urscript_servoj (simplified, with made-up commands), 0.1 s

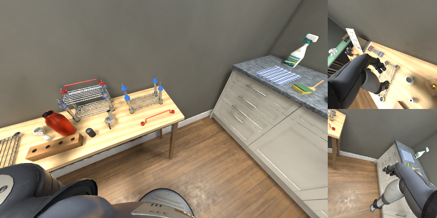R joints 104 110 -68 124 -78 85 -172, 330 -450 321, 0 0 -100, 99 14 0, 96, tips 15 -12 123, 21 106 124, 4 106 125, -13 107 122, -28 104 102. L joints 78 113 -73 88 58 -85 78, 236 789 240, 5 2 -100, 19 -98 -1, 29, tips 15 -25 124, 24 -69 126, 6 -69 125, -10 -40 66, -21 -39 59. Torso joints 726. Camera 127 19 576, 66 16 -74, 24 -97 0
right: servoj([1.8151, 1.9282, -1.1895, 2.1670, -1.3688, 1.4754, -3.0000])
right: rq_move(0)
right: set_thumb([0.015, -0.012, 0.123])
right: set_index([0.021, 0.106, 0.124])
right: set_middle([0.004, 0.106, 0.125])
right: set_ring([-0.013, 0.107, 0.122])
right: set_little([-0.028, 0.104, 0.102])
left: servoj([1.3622, 1.9795, -1.2668, 1.5441, 1.0173, -1.4877, 1.3540])
left: rq_move(177)
left: set_thumb([0.015, -0.025, 0.124])
left: set_index([0.024, -0.069, 0.126])
left: set_middle([0.006, -0.069, 0.125])
left: set_ring([-0.010, -0.040, 0.066])
left: set_little([-0.021, -0.039, 0.059])
set_torso([0.726])

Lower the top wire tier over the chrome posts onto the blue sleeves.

right: servoj([1.8148, 1.9291, -1.1904, 2.1685, -1.3696, 1.4742, -2.9998])
left: servoj([1.3697, 1.9820, -1.4061, 1.4750, 0.9872, -1.4507, 1.5187])
left: rq_move(176)
left: set_thumb([0.015, -0.024, 0.124])
left: set_index([0.023, -0.070, 0.126])
left: set_little([-0.022, -0.039, 0.059])
